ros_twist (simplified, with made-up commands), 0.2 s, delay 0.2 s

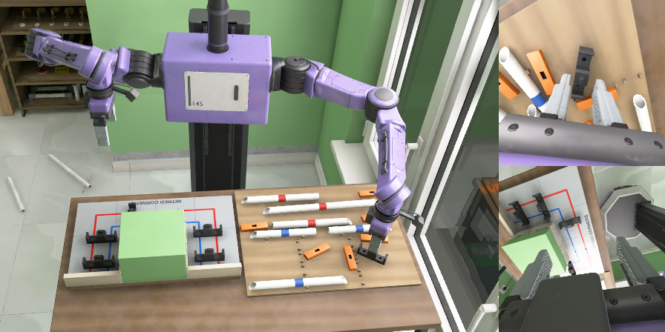R 384 -288 332, 0 0 -100, -100 0 0, 94. L 549 476 77, 0 0 -100, 88 -48 0, 33. Base. Camera 1578 57 1349, -72 3 -69, 0 100 4

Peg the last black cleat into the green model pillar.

right_twist: {linear: {x: 0.000, y: 0.000, z: 0.000}, angular: {x: 0.00, y: 0.00, z: 0.00}}
right_gripper: {position: 0.094}
left_twist: {linear: {x: -0.004, y: -0.001, z: -0.050}, angular: {x: 0.00, y: 0.00, z: 0.00}}
left_gripper: {position: 0.033}
cmd_vel: {linear: {x: 0.000, y: 0.000}, angular: {z: 0.00}}
